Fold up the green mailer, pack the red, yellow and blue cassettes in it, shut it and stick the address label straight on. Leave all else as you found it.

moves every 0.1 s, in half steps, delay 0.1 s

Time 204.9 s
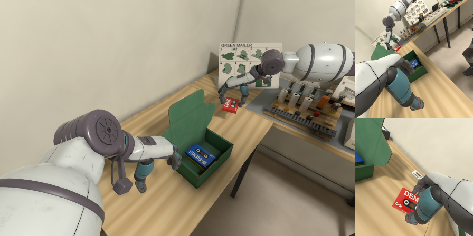C539 R563626431500600501407500536065t522513653i530599654m505599655e697559388 L480610318500600500428500431090t522498653i530387655m506387654e459558192

R497480402497460500500
R494486402497460500500
R488492405499460499500
R479494408499460499500e484508507
R464496415497460500500
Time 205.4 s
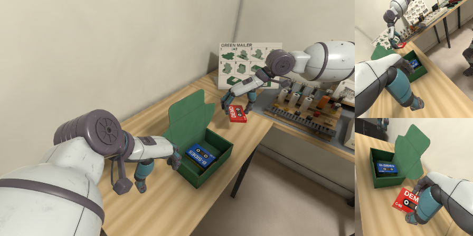C539 R562621406500600501400500501065t522513653i530599654m505599655e699556388 L480610318500600500428500431090t522498653i530387655m506387654e459558192

R448500422497462500500
R435504429499462499500
R427504434499460499500
R424504437500460500500
R423504439500462500500
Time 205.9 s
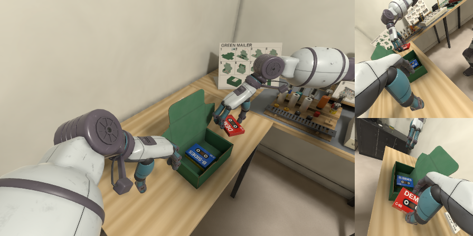C539 R548621386500600500406500466065t522513653i530599654m505599655e684567391 L480610318500600500428500431090t522498653i530387655m506387654e459558192

R424504437500462500500
R424506437499462501500e397536506
R426508439499466501500
R431512444500470500500
R447516457500482500500
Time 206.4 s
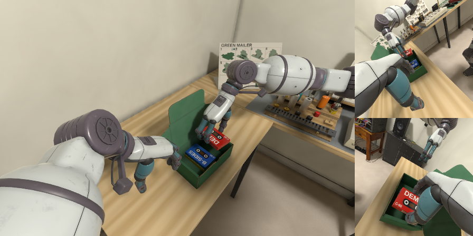C539 R528623370500600500423500437065t522513653i530599654m505599655e658578393 L480610318500600500428500431090t522498653i530387655m506387654e459558192

R466518471
R485512487
R497504497
hold
hold
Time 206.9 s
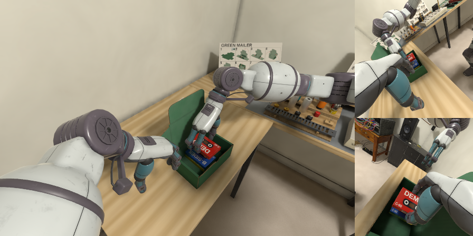C539 R520626363500600500428500431065t522513653i530599654m505599655e648582392 L480610318500600500428500431090t522498653i530387655m506387654e459558192

R491526503500498500500
R486548506
R489558503
R497546503
R500534500
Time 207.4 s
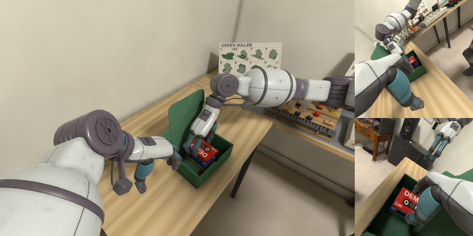C539 R518634364500600500429500430065t522513653i530599654m505599655e646586390 L480610318500600500428500431090t522498653i530387655m506387654e459558192

R501526499
R500514500
hold
hold
hold
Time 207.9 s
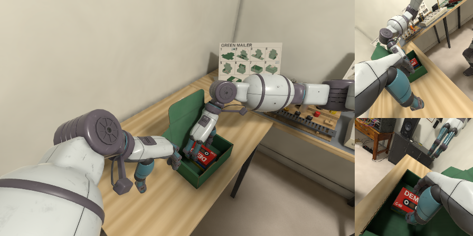C539 R518639364500600500429500430065t522513653i530599654m505599655e646588389 L480610318500600500428500431090t522498653i530387655m506387654e459558192

R500502500t500512499i500493499m501496499 L494492511497492489500t499499500i500502500m500502500
Rt500504500i500498500m500499500 L490486524493484476500t499495500i500506500m500505500
Rt500499500i500501500m500501500 L487484530490482470500t500492500i500509500m500509500
R500498500 L487486530489482469500t500489500i500511500m500510500e501506530
R501474499t500499500i500501500m500501500 L488486528490480467500t500489500i500511500m500511500e501506527
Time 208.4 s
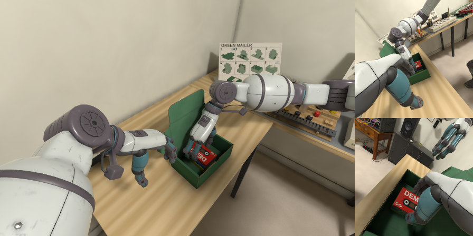C539 R518639364500600500429500430068t522512653i530600654m505600655e646588389 L479607322516599496436507424077t521492653i530394655m506394654e459559196

R503446500i500501500m500501500 L488486528492480469500t500490500i500511500m500511500
R506426500t500497500i500503500m500503500 L490490524492480469500t500490500i500511500m500512500
R513422504499496501500t500494500i500508500m500508500 L488486525492482469500t500491500i500511500m500511500
R532430524496490501500t500491500i500511500m500511500e522462520 L488488525490482470500t500491500i500511500m500511500
R552442544493486501500i500509500m500509500 L488488525489480469500t500490500i500505500m500505500
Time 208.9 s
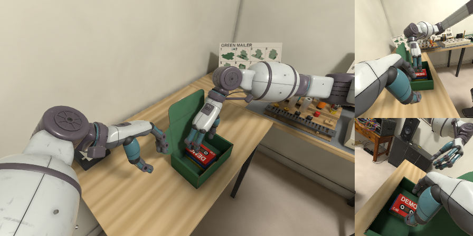C539 R520624364499600500430499429077t522508653i530605655m505606655e647583391 L477603329545589493454517413045t522477653i530411655m506411655e459562202

R565452557491482503500t500497500 L491488525489480469500t500501500i500501500m500501500
R572458561490480504500 L491486525492480469500t500497499i500504499m500502499
R574462564490480504500 L491490523492482469500t500499500i500502500m500502500e504512513
R572462564491480503500 L490492521492482469500t500495500
R562458571491478503500 L490488524492480469500t500499500i500499500m500499500
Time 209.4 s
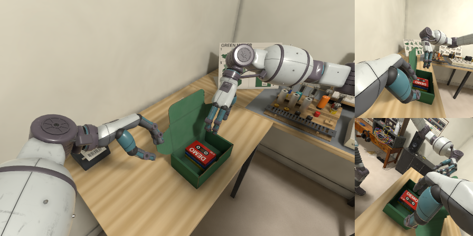C539 R537612379495600492443491419089t522503653i530612655m505612655e660575394 L476599336569572496474519405034t522471653i530417654m506416654e460567207

R547456577489478503500 L490490524490480467500t500494499i500503499m500502499
R523452584489478503500 L490490524490480467500t500499500i499500500m499500500
R501452586491478503500e446480514 L491490525492482469500t500497500i500501500m500501500
R487452583491480503500e431478515 L491490525490482470500t500495499i500503500m500501500
R481456575493482501500 L493490524489480469500t499500500i500499500m500500501
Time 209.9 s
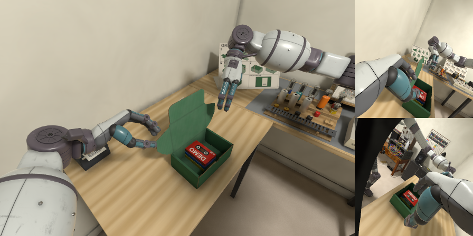C539 R545599399493598482460481410089t522503653i530612655m505612655e659570396 L474595343587550504496515401029t522467653i530418654m506417654e462571209

R484470555496486501500 L494492523490480467500t500501500
R488478537497490500500 L498492524492480469500e517542497
R496490518 L504492524492480469500e523552495
L511498523492480469500m500500499e526554492
R500500500 L513500521492480469500e521544487
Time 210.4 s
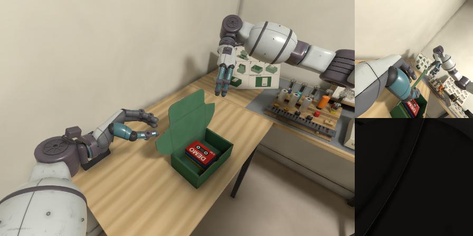C539 R542593409494597477469477408089t522503653i530612655m505612655e646566399 L474592350595525517516504401029t522467653i530417654m506417655e466579210

L515502521490480467500e523544486
L518506521490480467500e526548486
L518506521492482469500e526544486
L517504517493484473500e524538487
L514502514494486480500e523536492
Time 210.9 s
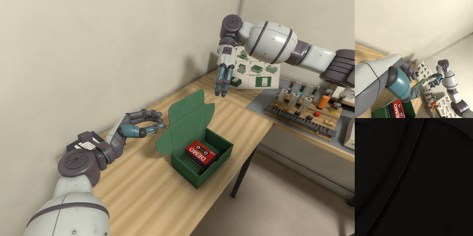C539 R542593409494597478469477408089t522503653i530612655m505612655e646566399 L478592356595500532532489406029t522467653i530417654m506417654e472591207

L508502509497492489500e517524494
Le507510499
hold
hold
Rt500498500i500502500m500502500 L515498510504500504500t500499500m500501500
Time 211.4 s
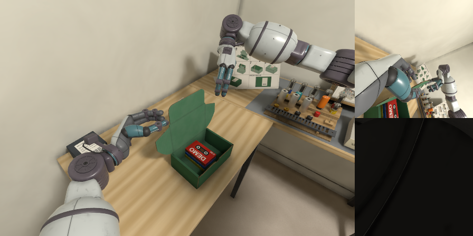C539 R542593409494597478469477408089t522503653i530612655m505612655e646566399 L480592358593494536535485408029t522467653i530417654m506417654e475595205

Rt500495500i500506500m500506500 L531496520507500507500t500496500i500504500m500504500
Rt500492500i500509500m500509500 L542498531506500506500
Rt500492500i500508500m500508500 L539498534m500504500
Rt500495500 L532500530t500497500i500504500m500504500
L521500521t500497500i500504500m500504500
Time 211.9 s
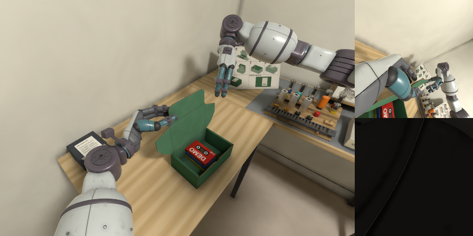C539 R542593409494597478469477408107t521494653i530622655m505621655e646566399 L488591364593496536536489407022t522463653i530421654m506421654e477598210

L511500511m500504500
Lt499497500i500504500m500504500
Lt499497500i500504500m500504500
Lt500497500i500504500m500504500
Lt500497500i500504500m500504500
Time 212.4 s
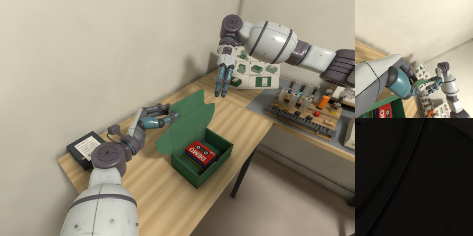C539 R542593409494597478469477408109t521493653i530623655m505622655e646566399 L490591366593496536536489407011t521459653i530427654m506428654e477599212

L500500500501500501500t500497500i500504500m500505500
L503500497507500507500t500497500i500504500m500505500
L506500494514500514500t500496500i500505500m500505500e509512497
L507500493518500519500t500501500i500505500m501500500e511516497
L507502493520500520500t500494499i500503499m500502499e514520500
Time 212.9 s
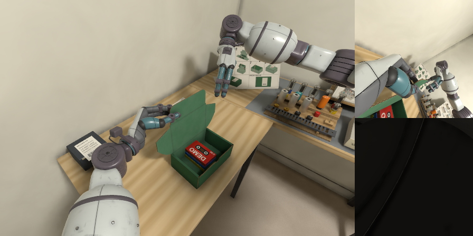C539 R542593409494597478469477408109t521493653i530623655m505622655e646566399 L490591365593500536536498407003t522456653i530432655m505433655e478600212

L507502493522500520500t501487496i500507497m500503498e520524503
L509502492525500523500t501480493i500510495m500506497
L509502492528500526500t501483494i499512495
L509504492527500527500t500483494i499515494m501505498
L509506492525502526500
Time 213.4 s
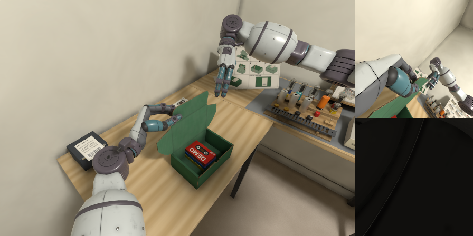C539 R542593409494597478469477408109t521493653i530623655m505622655e646566399 L493592363592511538534526410000t523453652i530430655m506436653e483606212

L506508492524502524500
L506510492522502523500
L507510493522502523500e517518506
L507512493522502523500t497485495i500517494m500501500e516518507
L507514493522500523500e518518507
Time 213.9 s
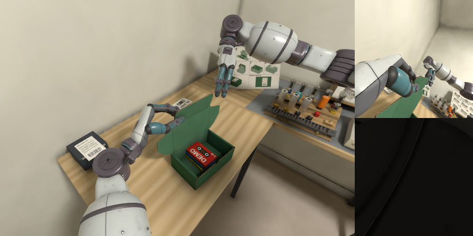C539 R542593409494597478469477408109t521493653i530623655m505622655e646566398 L495592361588522541526551418000t525452653i530430655m507438653e488612213

L506516494524500524500t495485494i499516494e521520510
L507516496524502524500
L507518496522502526500
R494502500 L507520496522502526500
R480502483 L507520496522502526500t494487495i499518493m500503498
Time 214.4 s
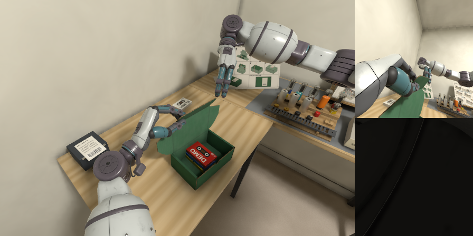C539 R542593409494597478469477408109t521493653i530623655m505622655e646566398 L496593359583530547514571431000t526451652i530429656m506436654e493616215

R461502463 L507520496522502526500
R444502443 L506520497521502524500e511510509
R435504437 L506518497521502521500e510508510
R442506442 L506518497521502521500
R452508454e473506496 L506518497520502523500t495487495m500507498
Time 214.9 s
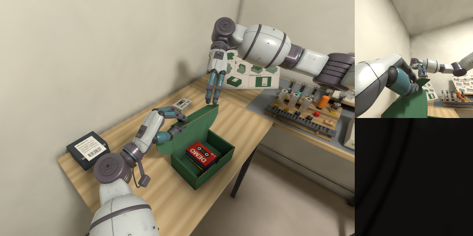C539 R530594397495597478469477408109t521493653i530622655m505622655e640569398 L497596358576535554497586448000t524451652i529431655m506433654e497620217

R465512464 L506518497520502523500
R471514473 L504518499518502521500
R476518479499500501500
R479516481 L501510501501502507500
R487510490499500501500
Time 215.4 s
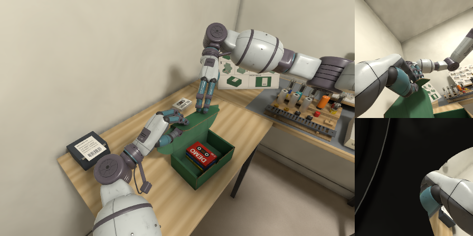C539 R522597388494597478469477408109t521493653i530622655m505622655e633571396 L498598357571537560484591462000t523452652i529431655m505433654e501622219

hold
hold
hold
R507502493501508501500 Lt496490496i500511496m501506498
R514504486501512501500 L497506500t499496499i500504499m500502499
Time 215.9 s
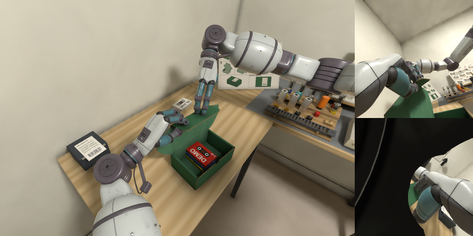C539 R521597387494597477469477408109t521493653i530622655m505622655e632572396 L498598357571538560483591463000t523452652i529431655m505433654e500622219

R513504490501510501500 L486504489t500501500i500499500m500499500
R504504496 L470502476497500500500
R499506499501500499500i500499500 L458500469t500501500i500499500e482486476
R499508499 L459496467m500500499
R499508499i499497501 L475482480500502506500t500503500i500497500m500498500
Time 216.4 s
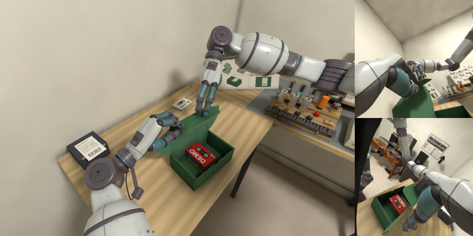C539 R523598385492597479463477410110t521493653i530624654m505622655e638573396 L492598352570538560483591462004t522455653i529429655m505431655e499621216

R503510500503502500500i499497501 L494470494503504511500t500507500i500493500m500491500
R503512500 L503460506503506514500t499510500i500490499m500488500
R503514500 L503464509501504516500t499512500i500489499m501487500
R501512501500500500500i500497501m501499500 L501476513490502521500t499513500i500489499m501488500
R501510501i500497500m501498500 L501488518479498524500t500513500i500489500m501489500
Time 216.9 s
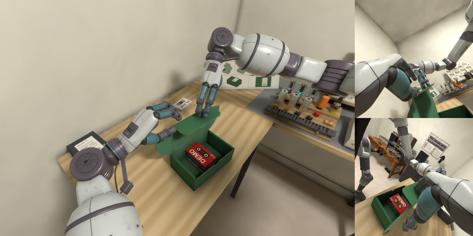C539 R523599385491597479463477410110t521493653i530623655m505624654e639574395 L491590352568545558472589463027t521466653i529418654m505418654e493616217

L498492524474496528500t500512500i500489500m500489500e442440498
R503508500i500497500m500497501 L501496524473498529500t500511500i500489500m500489500
R503510500500500500500m500496501 L501494524471498531500i500493500
L503496525471496528500t500503500
R501510501501500501500m500495501 L500500525474494525500
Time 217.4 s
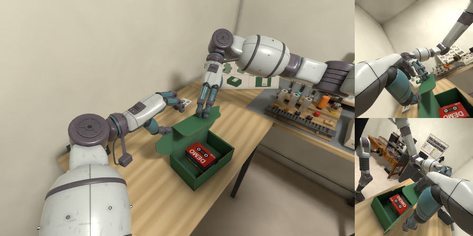C539 R524600385490597478463476410110t521493653i530621654m506625654e640575395 L490590357551573545452567444058t521482653i529403654m506403654e480602218

R501508501i500499501m500494501 L496504521479494521500
R503508500501502499500 L496506518480494520500
R503508500501502499500i500500501m500493501 L497508520480494520500
L497508520480494520500
R503510503501500501500i500501500m500493501 L497510520479494518500
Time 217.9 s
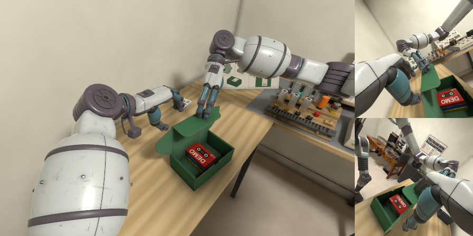C539 R524601385489597477462475411109t521493653i530621655m506625654e641575395 L489592361533589531445545429058t521482653i529403654m506402654e472589223

R501510501i500501499m500492500 L497518517476494521500
R501510501501502499500 L497528514472494522500e481450530
R501510501 L497532511470496524500
R503512503501502499500 L499532510469498522500
R504512501m501493501 L504534507470504518500
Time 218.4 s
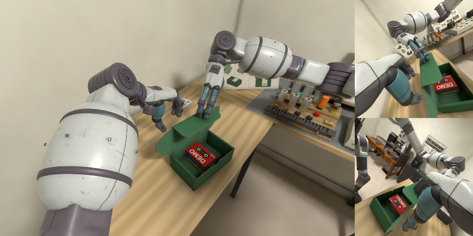C539 R524601385487596477462474411109t521493653i530622655m505623654e643576395 L487598364514599509443516420058t521482653i529403654m506402654e468578231

R504512501 L507536501472512517500
R504512501503502497500m501492501 L506536497472516514500
R503512500504502499500 L507534496473516513500
R503510500 L504520499483510508500
Rm501491502 L501508499493504504500
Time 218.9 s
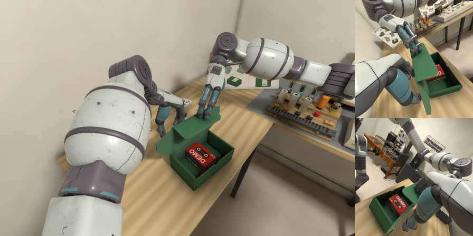C539 R525602384485596477461473412109t521493653i530622655m506624654e644577394 L488607362501599484434488426058t521482653i529403654m506402654e469570244

Rm501490502
hold
R501510501504502496500t500501500i500498500m500494501 L500502500499500501500
R503514492507504496500t500505500i500495500m500494500 L500504494496498507500
R506516483511506497500t500508500i500492500m500491500 L499506487491494511500
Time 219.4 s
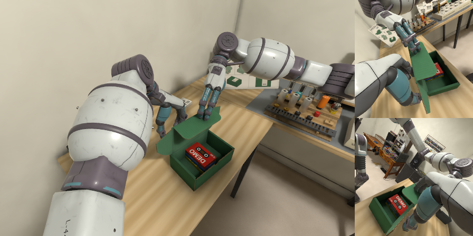C539 R525602384485596478460473412108t521494653i530621655m506623655e645577394 L488608362499598482434485426058t521482653i529403654m506402654e469570245

R509516483511508497500t500510500i500495500m500489500 L499506484494486508500
R510516490510510496500t500504500i500495500m500494501 L499504487500480503500
R513516493507516496500t500504500m500494501e537490503 L499502484506472500500
R514514492507520499500 L503500483508466500500
R516514490506520500500m499494501 L506502483507468501500e488508450
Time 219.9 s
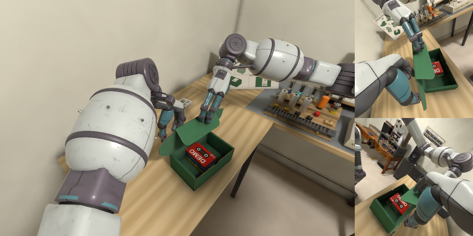C539 R528603381484597485452479415094t520503653i529612655m507622654e652576395 L488608358497598480449482416057t520481653i529403654m506402654e467570240

R513512490504518501500 L507500487507474501500t502502501e490504459
R509512494503516500500m498489500 L506502489506478500500
R506512494503518500500t504505500i500496500m497497500 L507502490506478500500t504503501
R506512492503518500500t505513501i500491501m497494501 L510504490506478500500
R504510487503518503500t505519500i500488500m497493500 L513502490507478501500
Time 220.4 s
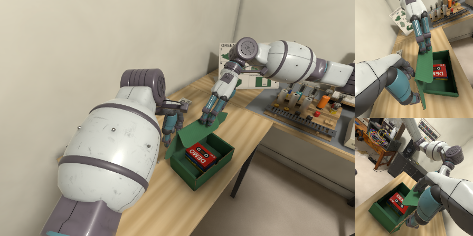C539 R530605378480597490442480421090t517506653i529610655m509623654e662575394 L489608355500599486470486406057t519480653i529403654m506402654e465572230

R503510486503518503500t504515501i500492500m497493501 L513502490506478503500t505503500
R500508486501518501500t503512500i500495500m498491501 L511502492506478503500
R499506490t503507500i500498500m498490501 L507502496504486501500
R499506496501508499500t503503499 Lt505502500
R497506500t503501499i500502499m498494500
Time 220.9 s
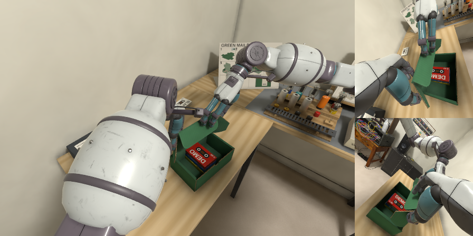C539 R531605375476597493435479427073t519515654i529599655m508619654e668575393 L491609353500600490485490402059t521482653i529403654m506402654e465574224

Rt503500500 L503500500
Rt502499500i500503500
Ri500503500m498496500
Rt503500500
Rt503500500 Lt504501501
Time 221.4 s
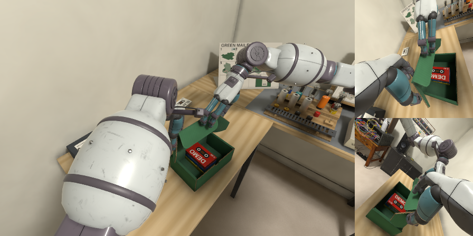C539 R531605375476597494434479427078t519512653i529603654m508618654e669575393 L491609353500600490485491402059t521482653i529403654m506402654e465574224

hold
hold
R509510494499502507500i500501500 L511504494508492500500t504500500
R514512486498502516500t502500500 L521506490516486502500
R511510480497506514500i500502501m498493501 L526506492513482502500
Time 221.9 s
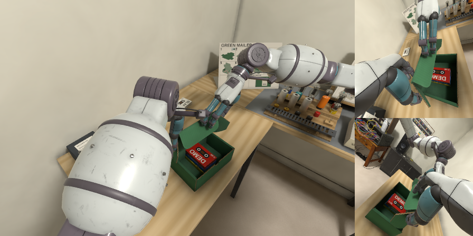C539 R531606374472596493435476427081t519510653i529604654m508618654e670575392 L492609353500600494488494401060t522483654i529403654m506402654e465574223

R500504483496508507500t502499500i500503500m498491500 L521500499508484500500
R490504487497508503500t503500501m498492501 L517502506504488499500
R487508487499504501500m498493500 L515504510t504499500
R487510484504498499500t504503501m498494501 L518504510500502500500
R490512482507492496500 L521502507501508501500t503498500e500496508
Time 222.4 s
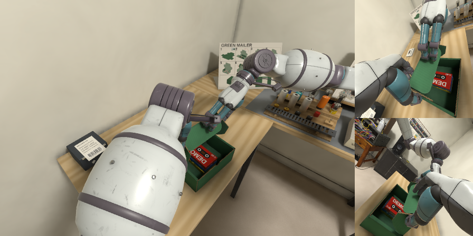C539 R531606370466594493435471430082t519505653i529607654m506607654e675576390 L497609353500600499498499400060t522483653i529403654m506402654e466578220

R493510482510490496500t503502500i500499500 L518500504503512500500
R497510486510490496500t501506500i500496500 L516500504501512499500t504496500
R499508490
R499506496501498499500m500501500 Lt506493500
R497504497t501507501 Lt506492500
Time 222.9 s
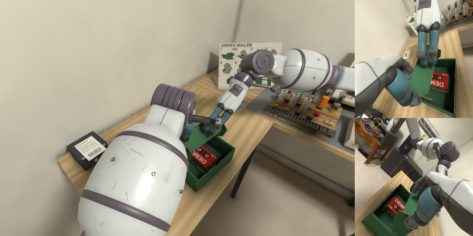C539 R530607367469595497440478423081t521502653i529604654m506605655e671577391 L500610354499600500490500401063t520486653i529403654m506402654e466578221

Rt501506501i500501500m500501500 Lt506491500
R500506494t501505501i500502500 L508500500501502499500t507490499
R511516483504494504500 L519506485514504497500t507489499
R526526472507490507500t501507501 L530512471527504496500t507488499
R526530469508490509500t501510501i500498501m500499500 L530514465530508496500
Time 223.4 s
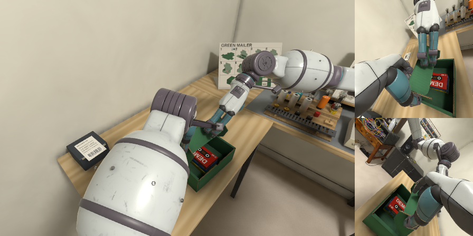C539 R532609365468595499442479421084t521501653i529605654m506606655e673576391 L501611352500600506488506401061t520484653i529403654m506402654e466579218

R520526475510492507500t501513501i500496501 L524510473527510496500t507489500
R514526480508494506500t501516501i500495500m500498500 L517512480525512495500
R511530483507494504500e517498497 L516516485523512495500t506490500
R506522489t501513501 L510512490514508494500
Rt501510501i500502500
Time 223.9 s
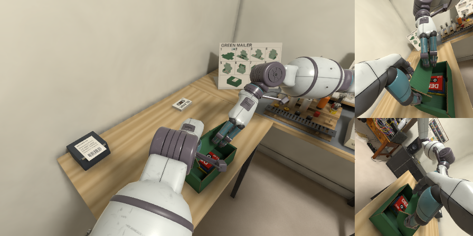C539 R538615360463593506447484417079t521503653i529600655m506605655e680576389 L506614346505596527479528406059t522483653i529403654m506402654e469586199

Rt501508500i500503500m500500499
Rt501507500i500504500m500501500 Lt505490499
R500500500500500500500 L500500500500500500500
R500500500
hold
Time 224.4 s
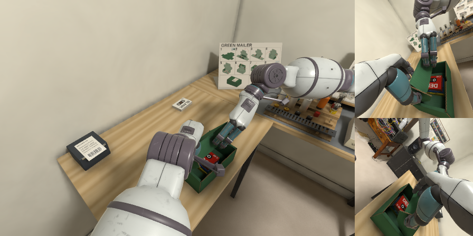C539 R538615361463593506447485417081t521504653i529604655m506606655e680576389 L506614345506596528478528407056t523479653i529402654m506402654e469586197

Lt503493500
Lt503494500
R497506497t501504501 L506504503501502499500
R497520491503496503500i500501500 L513512502510510496500t502495500i501501501
R500532486507494504500m500501500 L517520497516518493500t502495500
R503538483510494504500 L517524492517520492500t502495500
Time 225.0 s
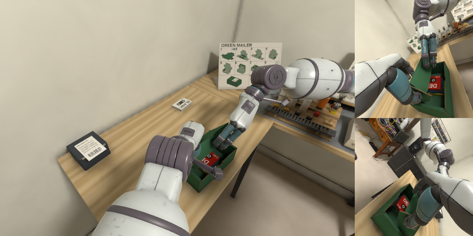C539 R538617360462592507448486416084t522501653i529604655m506606655e680576389 L507615345508595531474532409058t523481654i530402655m506402654e469586196

R506534486513494504500t499511501i500498500m500499500 L514522489516522493500
R506536489513494504500t499515501i500496500m500498500 L513526490511526494500t502493499
R504536490514494503500t499519501i500494500m500496500 L511526492509530497500
R503536492514494503500t498517500 L510528493506532497500i501502499
R501530490511496503500t498514500i500498500m499498500 L510524493504528496500t500492499
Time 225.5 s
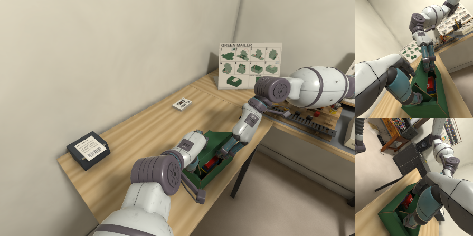C539 R540626358460590517452496412079t524503654i529600655m507606655e683577387 L510621342520590538457543421061t524483654i529401655m506402654e470587191

R499518493507498501500t498510500i500501500 L510516496503518497500t499491499i502503499
Rt497506500i500503500m499500500 L507506499t498494499i501502500
R496498499500498500500t497505500i500504500 Lt498492499i501504500m500502500
Rt497504500i500504500m500501500
R496500499t497503500i500503500
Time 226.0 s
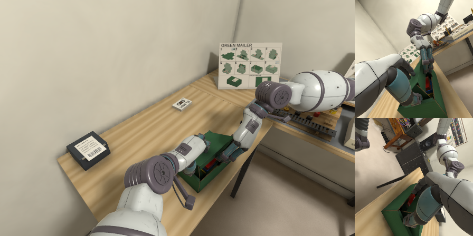C539 R541629357459589521453499412079t524505653i529602655m506605655e683578387 L511623341525589537450545426062t522484653i529400654m506403654e472589192

R503498500m500501500 L500506497499502501500
R517492506i500503500m500502500 L492512483493496504500t499495500i501502500m500498500
R538478513t498503500i500504500m500503500 L483516474487494507500t499500500i501501500m500496500
R561452522t499502500i500505500 L487512479483500511500t500504500i500501500m500495500
R569432530 L496506490482506513500t500506500
